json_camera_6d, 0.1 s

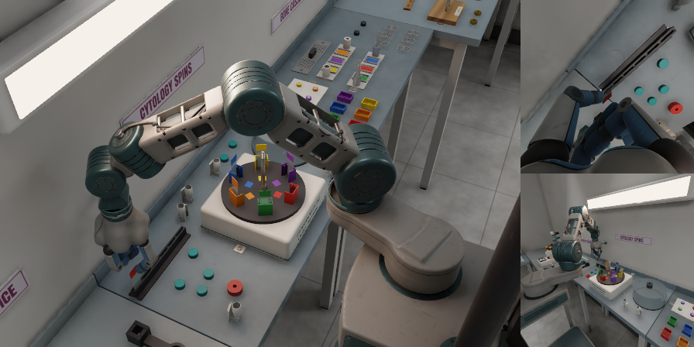R -265 184 1186, 1 72 70, 89 30 -33, 21, tips 0 -20 158, -23 0 96, 0 20 157, 16 0 128. Base. Camera 1055, -1 -72 -69
{"arm": {"position": [-0.265, 0.184, 1.186], "rotation": [0.446, -0.626, 0.640, 0.895, 0.303, -0.328], "gripper": 0.021, "thumb": [0.000, -0.020, 0.158], "index": [-0.023, 0.000, 0.096], "middle": [0.000, 0.020, 0.157], "ring": [0.016, 0.000, 0.128]}, "base": [0.000, 0.000, 0.000]}

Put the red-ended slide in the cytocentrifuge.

{"arm": {"position": [-0.266, 0.195, 1.198], "rotation": [0.447, -0.621, 0.644, 0.895, 0.305, -0.326], "gripper": 0.021, "thumb": [0.000, -0.020, 0.158], "index": [-0.023, 0.000, 0.098], "middle": [0.000, 0.020, 0.157], "ring": [0.019, 0.000, 0.125]}, "base": [0.000, 0.000, 0.000]}
